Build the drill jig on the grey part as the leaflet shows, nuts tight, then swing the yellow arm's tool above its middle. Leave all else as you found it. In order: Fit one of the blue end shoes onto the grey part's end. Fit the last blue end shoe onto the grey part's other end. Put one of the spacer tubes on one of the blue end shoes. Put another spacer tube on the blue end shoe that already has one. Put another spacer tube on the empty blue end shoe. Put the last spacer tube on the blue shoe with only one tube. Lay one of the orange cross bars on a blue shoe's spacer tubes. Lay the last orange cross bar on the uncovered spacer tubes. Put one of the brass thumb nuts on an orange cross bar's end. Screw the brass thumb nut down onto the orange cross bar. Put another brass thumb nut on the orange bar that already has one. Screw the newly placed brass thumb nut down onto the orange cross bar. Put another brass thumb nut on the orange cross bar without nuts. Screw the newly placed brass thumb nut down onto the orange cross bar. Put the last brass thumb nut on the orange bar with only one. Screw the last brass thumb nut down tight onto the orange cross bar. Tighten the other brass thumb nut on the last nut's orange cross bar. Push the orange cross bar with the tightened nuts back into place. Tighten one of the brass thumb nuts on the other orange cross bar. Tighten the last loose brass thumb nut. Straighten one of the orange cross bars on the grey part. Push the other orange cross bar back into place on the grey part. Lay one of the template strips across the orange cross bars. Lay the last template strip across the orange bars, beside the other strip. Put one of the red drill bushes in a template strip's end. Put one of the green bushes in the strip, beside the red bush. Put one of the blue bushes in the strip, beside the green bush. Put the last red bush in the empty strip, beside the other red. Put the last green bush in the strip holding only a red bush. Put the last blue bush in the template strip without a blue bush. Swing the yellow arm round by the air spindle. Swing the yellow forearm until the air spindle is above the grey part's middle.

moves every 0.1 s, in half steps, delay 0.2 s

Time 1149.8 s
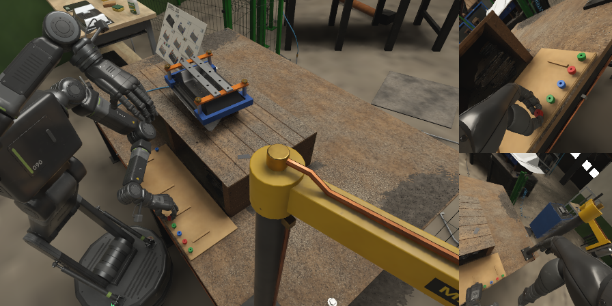C546 R431613399499600500594500466096t515488623i521606624m504606625r487607622l472604602e367593346 L420767414500600501403500475009t516465624i524440625m505442625r491460559l479460554e391712486

L498484499
L500478500r499499499l500499499
L499472502
L500458511498504499500e515484518
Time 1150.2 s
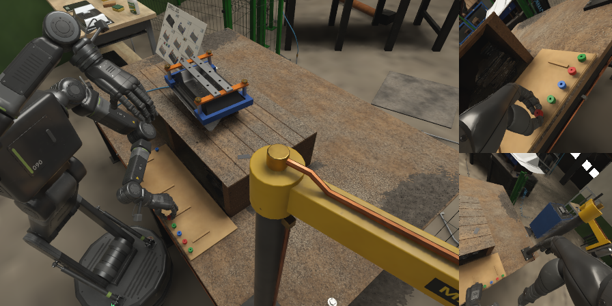C546 R431613399499600500594500466096t515488623i521606624m504606625r487607622l472604602e367593346 L420765414500600500403500474009t516465624i524440625m505442625r491459557l479460552e392712486

L502444522500512500500r500498499l500499499
L509430544500524500500
L513418562500532500500
L514416576500536500500
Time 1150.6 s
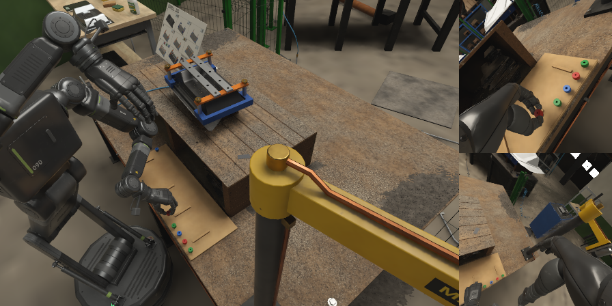C546 R431613399499600500594500466096t515488623i521606624m504606625r487607622l472604602e367593346 L421756417500600500402500480009t516465624i524440625m505442625r490457556l478458551e395707493

L516418578500538500500e511412613
L516422578500538500500e502400614
L516422577500538500500t500486496
L516420577500538500500
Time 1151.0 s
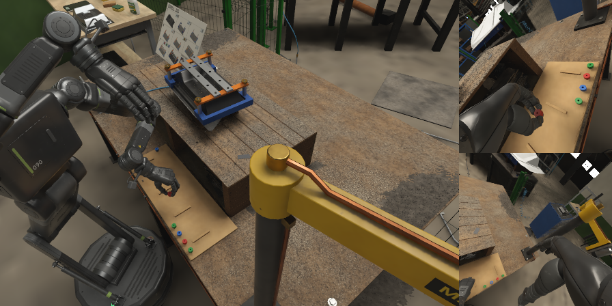C546 R431613399499600500594500466096t515488623i521606624m504606625r487607622l472604602e367593346 L425740432500600500400500506009t516465624i524440625m505442625r490457556l478458551e397690516

L514418576500536500500
L515414574500532500500
L516412572500528500500
L515410568500520500500
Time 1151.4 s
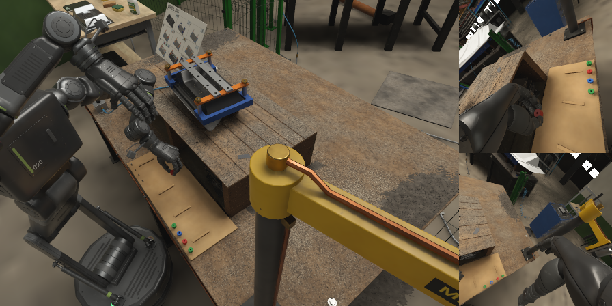C546 R431613399499600500594500466096t515488623i521606624m504606625r487607622l472604602e367593346 L428724448501600500405501531009t515465624i524440625m505442625r490457556l478458551e390666536

L513408567499514502500
L512408564499508502500
L512408566500504500500
L511410568500502500500
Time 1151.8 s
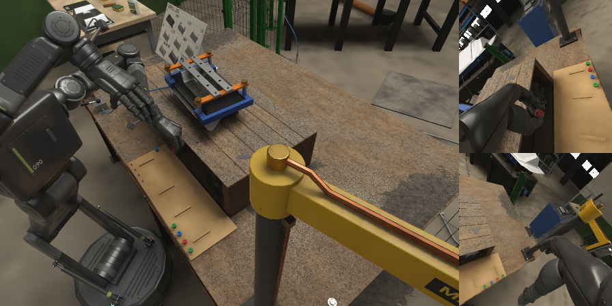C546 R431613399499600500594500466096t515488623i521606624m504606625r487607622l472604602e367593345 L431705463500600500410500544009t515465624i524440625m505442625r490457556l478458551e377645546

L513412575
L514418578e428452509
L516424583
L517430587499502502500
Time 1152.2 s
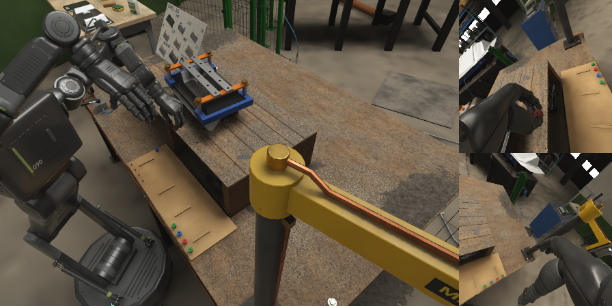C546 R431613399499600500594500466096t515488623i521606624m504606625r487607622l472604602e367593345 L434688477501600500411501545009t515465624i524440625m505442625r490457556l478458551e361632550

L517436592
L520444595502504501500
L521452598502504501500
L524460601502506501500
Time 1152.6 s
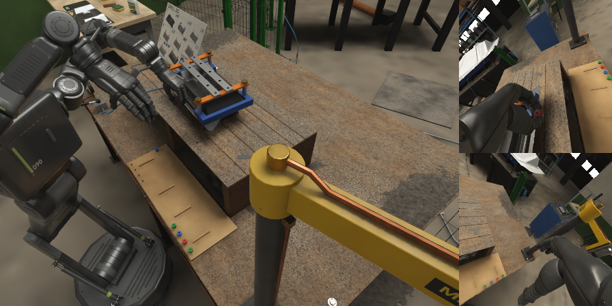C546 R431613399500600500594500466096t515488623i521606624m504606625r487607622l472604602e367593345 L438674496500600499411500546009t515465624i524440625m505442625r490457556l478458551e351628550

L526464602500506500500
L527470604500506500500
L527474606502508501500
L525480603502508501500
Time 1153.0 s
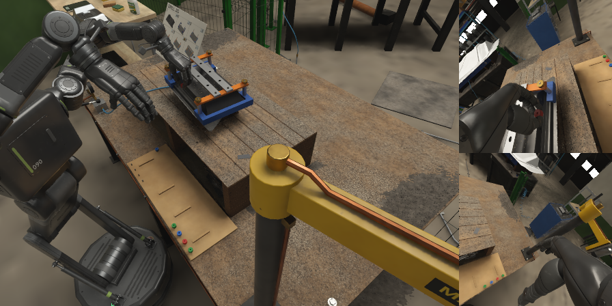C546 R431613399500600500594500466096t515488623i521606624m504606625r487607622l472604602e367593345 L443666517500600499413501549009t515465624i524440625m505442625r490457556l478458551e349629551

L527482604503508499500
L528488607503508499500
L528492607502508501500
L528500607502508501500
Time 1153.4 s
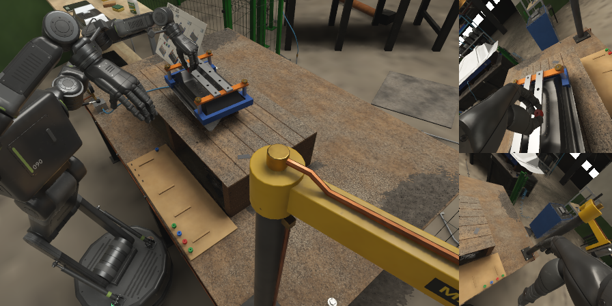C546 R431613399500600500594500466096t515488623i521606624m504606625r487607622l472604602e367593345 L449662539500600500416500554009t515465624i524440625m505442625r490457556l478458551e356633551

L526510602502508501500
L520522578502506501500
L512530547502504501500
L505520521
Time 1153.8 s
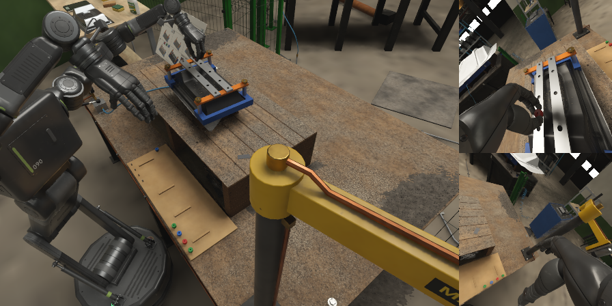C546 R431613399500600500594500466096t515488623i521606624m504606625r487607622l472604602e367593345 L454663561500600499419501559009t515465624i524440625m505442625r490457556l478458551e372640548

hold
hold
hold
Lt500486495m501507496
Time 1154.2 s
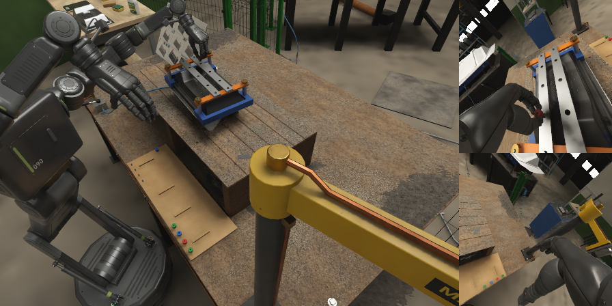C546 R431613399500600500594500466096t515488623i521606624m504606625r487607622l472604602e367593345 L456667565500600500420500560009t515465624i524440625m505442625r490457556l478458551e374642547

L498502499498500499500
L500506500496500499500
L499508497495500496500
L499510497493500495500
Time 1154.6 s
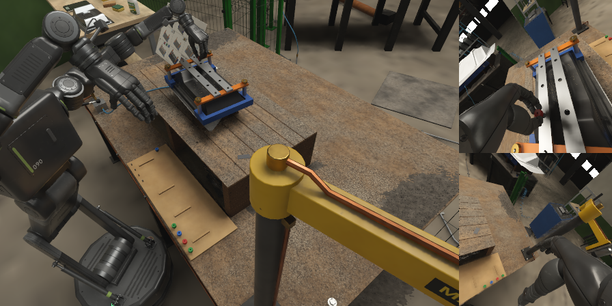C546 R431613399499600500594500466096t515488623i521606624m504606625r487607622l472604602e367593345 L456667566500600499420501560010t515465624i524441625m507441625r490457556l478458551e375642547

L497508497495500496500
L499510497
L497510497
L499510497
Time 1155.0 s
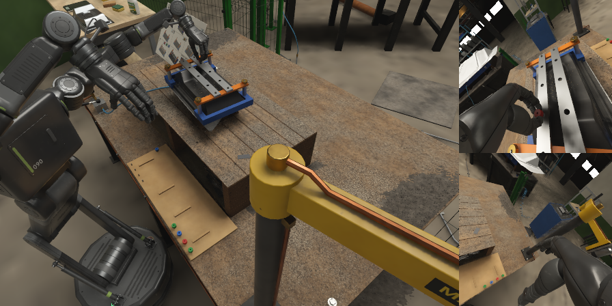C546 R431613399500600500594500466096t515488623i521606624m504606625r487607622l472604602e367593345 L456670565503600496420505560010t514465624i524441625m507441625r490457556l478458551e373641548

L497508497
hold
hold
hold
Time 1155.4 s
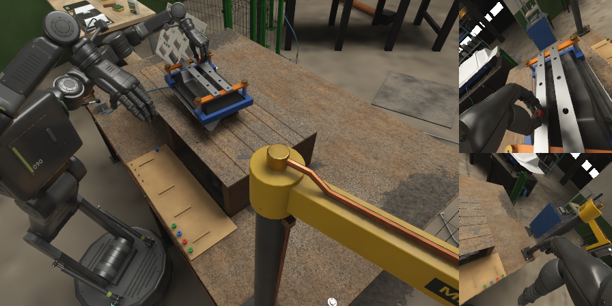C546 R431613399500600500594500466096t515488623i521606624m504606625r487607622l472604602e367593345 L456672565503600496420505560010t514465624i524441625m507441625r490457556l478458551e372641548

hold
Lt502486495m499507497
L498496495
hold
hold
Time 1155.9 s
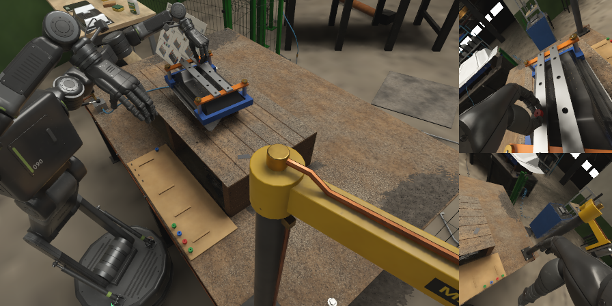C546 R431613399500600500594500466096t515488623i521606624m504606625r487607622l472604602e367593345 L456672565503600496420505560010t515465624i524441625m506441625r490457556l478458551e372640548

hold
Lt501493498i499504499m500504499
Lt499500500i500501500m500501500
Lt500501500i500499500m500499500
Lt500501500i500498500m500498500
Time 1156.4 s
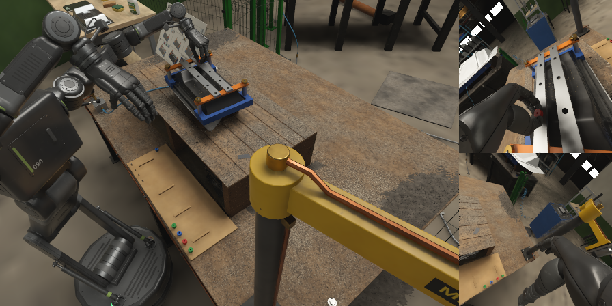C546 R431613399500600500594500466096t515488623i521606624m504606625r487607622l472604602e367593345 L456672565503600496420505560010t515466624i524440625m506441625r490457556l478458551e372640548

Lt500501500i500498500m500497500
Lt500502500i500497500m500497500
Lt500508500i500492500m500492500r500502504l501502502
Li500493500r500501503l500501502
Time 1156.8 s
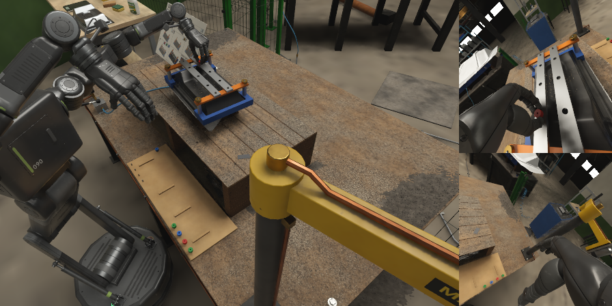C546 R431613399500600500594500466096t515488623i521606624m504606625r487607622l472604602e367593345 L456672565503600496420505560015t515468624i524438625m506438625r490457556l478458551e372640548

Lm500495500r500502507l500502505
Lm500498500r500501504
Lr500500504
Lr500500502l500500502
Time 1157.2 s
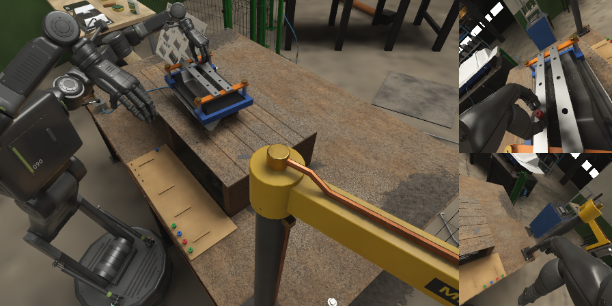C546 R431613399500600500594500466096t515488623i521606624m504606625r487607622l472604602e367593345 L456672565503600496420505560030t514475624i524431625m506431625r490459561l478460555e372640548

Lr500500502
Lr500500502l501500502
L497496497r500500502
L497492497r500501501
L497482497l500500501
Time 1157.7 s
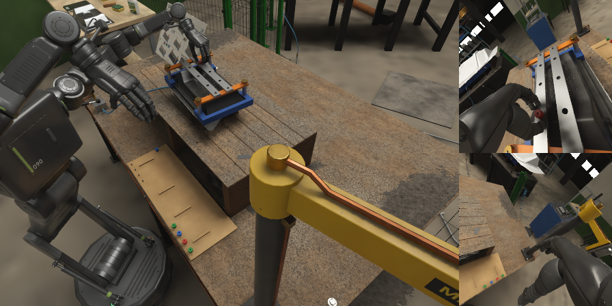C546 R431613399500600500594500466096t515488623i521606624m504606625r487607622l472604602e367593345 L456672565503600496420505560030t514476624i524430625m506430625r490459565l479461558e372640548

L500468496
L495460485
L489460466
L480468439500498500500
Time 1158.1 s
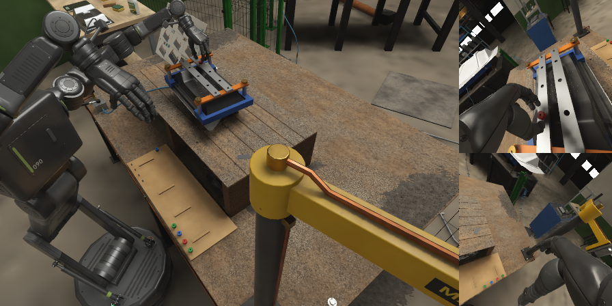C546 R431613399500600500594500466096t515488623i521606624m504606625r487607622l472604602e367593345 L456667564503600496420505560030t514476624i524430625m506430625r490460566l479461559e373641548

L470482410500496500500
L464498391500496500500
L462508383
L466514385498498499500
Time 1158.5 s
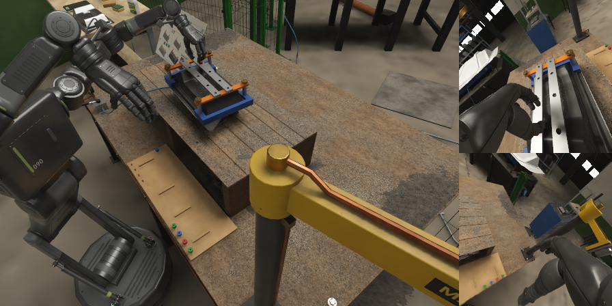C546 R431613399499600500594500466096t515488623i521606624m504606625r487607622l472604602e367593345 L451663549503600497419504559030t514476624i524430625m506430625r490460566l479461559e359633550

L470516386498496499500
L471520389
L471522389
L472524387
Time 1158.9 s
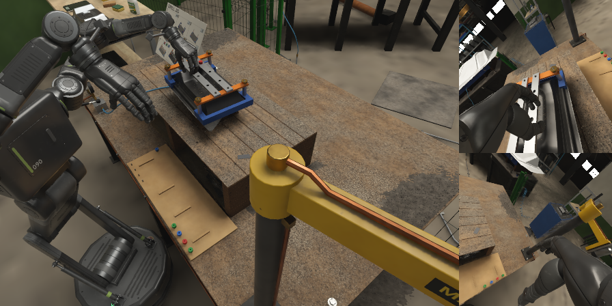C546 R431613399499600500594500466096t515488623i521606624m504606625r487607622l472604602e367593345 L444667526503600497418505557030t514476624i524430625m506430625r490460566l479461559e348628550

L472528385499500502500
L475532388
L479534392500500500500
L483540391500502500500
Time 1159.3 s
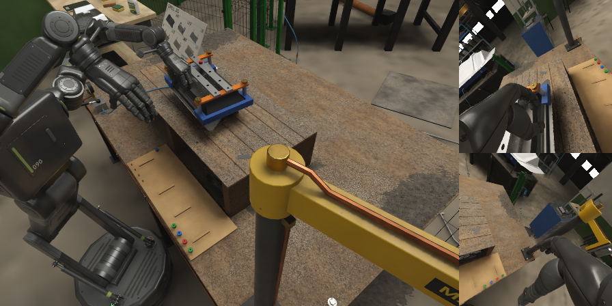C546 R431613399500600500594500466096t515488623i521606624m504606625r487607622l472604602e367593345 L439673504502600497418504557030t514476624i524430625m506430625r490460566l479461559e347625550

L488546395500504500500
L493554399500506500500e566532499
L496562402500506500500e578554497
L499570406500506500500e584564493
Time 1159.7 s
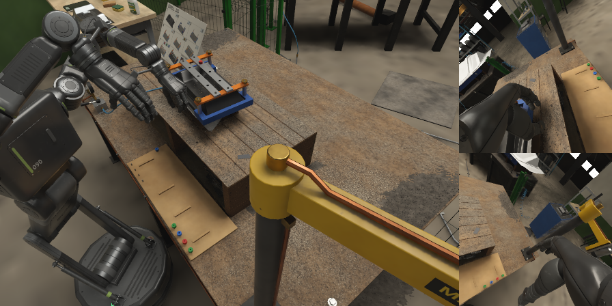C546 R431613399500600500594500466096t515488623i521606624m504606625r487607622l472604602e367593345 L436683483502600497419503559030t514476624i524430625m506430625r490460566l479461559e357627549

L502576413502506501500
L502580415502502501500
L498580418
L492584418500494500500
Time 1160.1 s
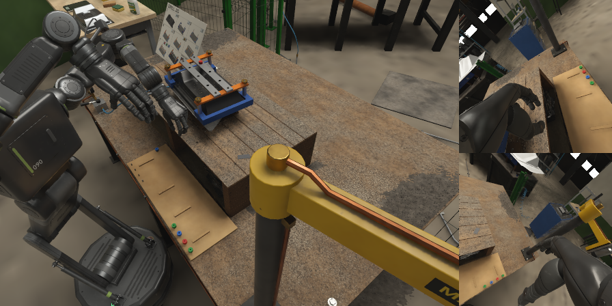C546 R431613399500600500594500466096t515488623i521606624m504606625r487607622l472604602e367593345 L436698465501600498421502561030t514476624i524430625m506430625r490460566l479461559e375643547

L490582419502488501500
L488580419503482499500
L486578418503478499500e555604433
L485578415501474498500e546608421
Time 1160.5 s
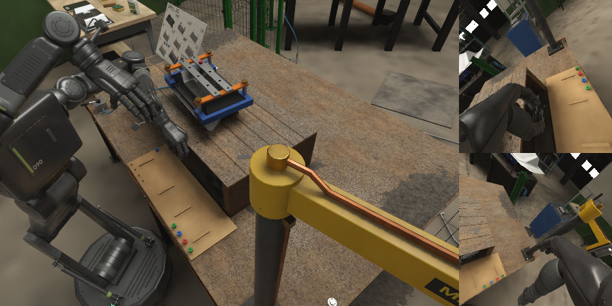C546 R431613399500600500594500466096t515488623i521606624m504606625r487607622l472604602e367593345 L435715449500600499417501555030t514476624i524430625m506430625r490460566l479461559e389665538

L485576415501470498500
L481578414502466501500
L483574415502464501500
L483576415502464501500
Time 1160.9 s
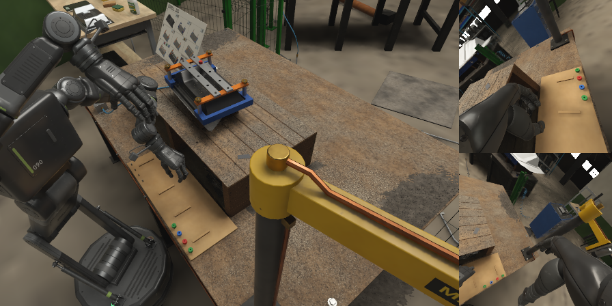C546 R431613399499600500594500466096t515488623i521606624m504606625r487607622l472604602e367593346 L432731432500600499407501537030t514476624i524430625m506430625r490460566l479461559e397687520

L485576415501462498500
L485578415501462498500
L485580420500462500500e482562389
L486576435500470500500e480544409
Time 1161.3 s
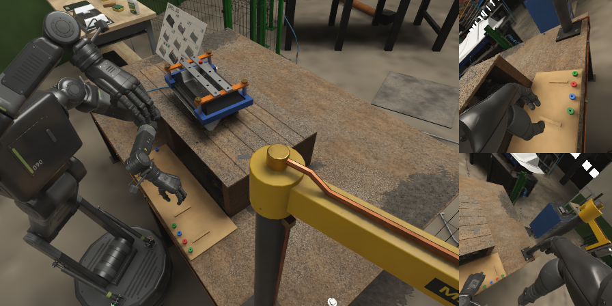C546 R431613399499600500594500466096t515488623i521606624m504606625r487607622l472604602e367593346 L429747414500600500401500512030t514476624i524430625m506430625r490460566l479461559e396706496

L491564456501480498500e481528437
L494542476501488498500
L497518490
hold
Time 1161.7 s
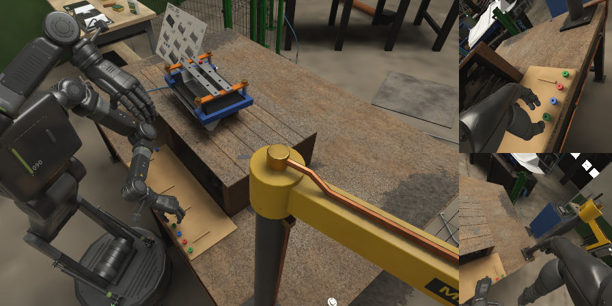C546 R431613399499600500594500466096t515488623i521606624m504606625r487607622l472604602e367593346 L427761404500600500400500495030t514476624i524430625m506430625r490460566l479461559e392712482

hold
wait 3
L499498502
hold
hold
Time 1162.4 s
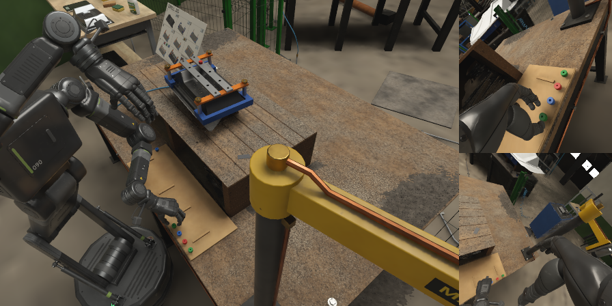C546 R431613399499600500594500466096t515488623i521606624m504606625r487607622l472604602e367593346 L427761404500600500400500495030t514476624i524430625m506430625r490460566l479461559e392713482

hold
L497508501
L497518503501500503500
L495526502
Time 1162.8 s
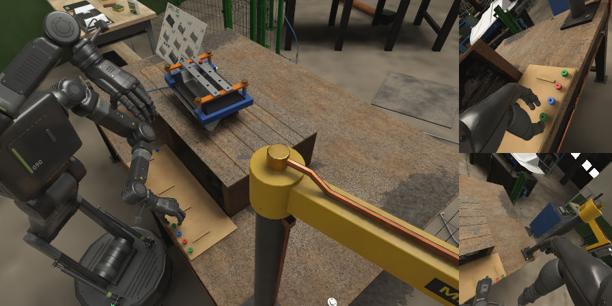C546 R431613399499600500594500466096t515488623i521606624m504606625r487607622l472604602e367593346 L427762404500600500400500495030t514476624i524430625m506430625r490460566l479461559e391713482

L498522499500500500500
L498514499
hold
hold
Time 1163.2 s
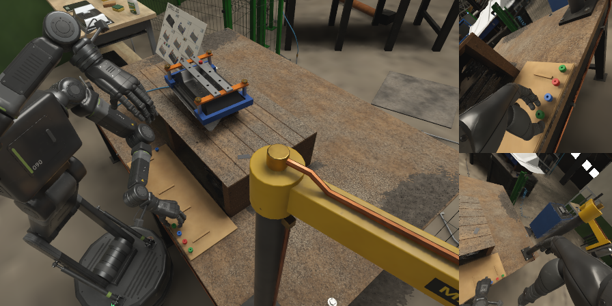C546 R431613399499600500594500466096t515488623i521606624m504606625r487607622l472604602e367593346 L427767405499600500400499495030t514476624i524430625m506430625r490460566l479461559e390714482

hold
Lt501495500i500505500m500505500
hold
Lt500495500i500505500m500505500
Lt500496500i500505500m500505500
Lt500496500i500505500m500505500
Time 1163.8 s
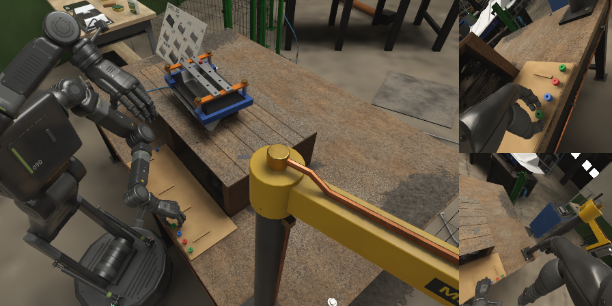C546 R431613399499600500594500466096t515488623i521606624m504606625r487607622l472604602e367593346 L427767405500600500400500495022t515471624i524435625m506435625r490460566l479461559e390714482

Lt500496500i500505500m500505500
Lt500496500i500505500m500505500
Lt500501500i499500500m500505500
Lt500496499i499502499m500501499
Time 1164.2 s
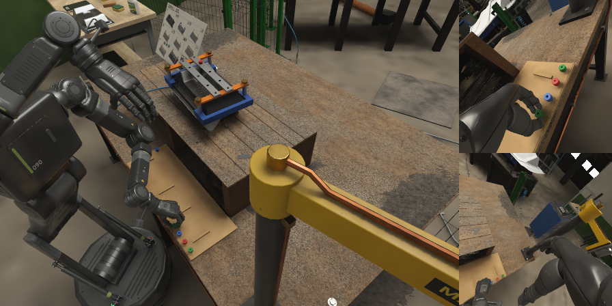C546 R431613399499600500594500466096t515488623i521606624m504606625r487607622l472604602e367593346 L427767405500600500400500495013t515468625i524440626m506441625r490460566l479461559e390714482

Lt501489497i499505498m500502498r500500498l500500499
Lt501486496i499506498m500503498r500500497l501500497
Lr500500497
Li499507498m500505498r500500497l501499497
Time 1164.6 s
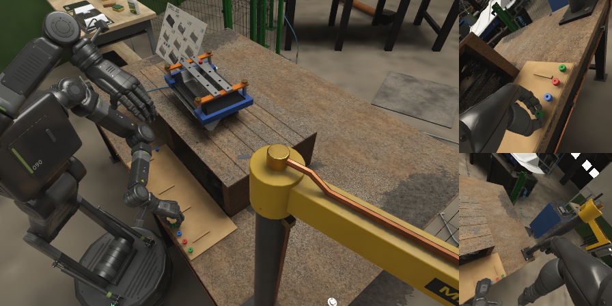C546 R431613399499600500594500466096t515488623i521606624m504606625r487607622l472604602e367593346 L427767405500600500400500495011t515467624i524441625m506442625r490460565l479461559e390714482

Lr500500497
Lr500500497l500500498
Li498507498r500500497l500500498
Ll500500498
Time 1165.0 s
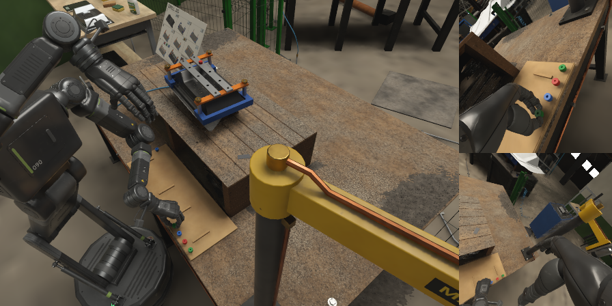C546 R431613399499600500594500466096t515488623i521606624m504606625r487607622l472604602e367593346 L427767405500600500400500495010t515466624i525441625m506442625r490460561l479460555e390714482

Lr500499498l500499498
L498490499l500499498
L498484499
L498476499t502488497r499499499l500499499
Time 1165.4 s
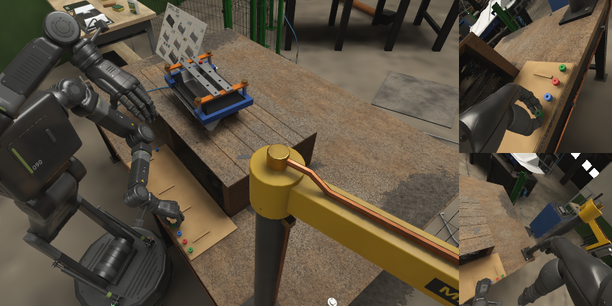C546 R431613399499600500594500466096t515488623i521606624m504606625r487607622l472604602e367593346 L427767405499600500400500495010t514466624i524441626m506442625r491459558l479459552e390714482

L497472501
L501456509500504500500
L502440522500510500500t502488496r500499499e522478532
L506420541500516500500e528466555
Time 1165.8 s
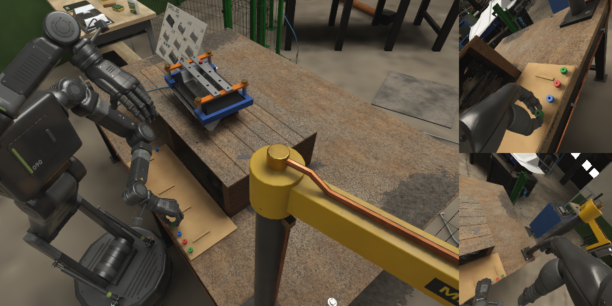C546 R431613399499600500594500466096t515488623i521606624m504606625r487607622l472604602e367593346 L427762405500600500400500495010t515466625i524441626m506442625r490458557l478458551e391713483

L506408558500522500500e528456574
L508402569500526500500t503486495i498509497m500506497r500499499e524446586
L508404571502528501500t503485495e520438591
L509404572502528501500e515430591
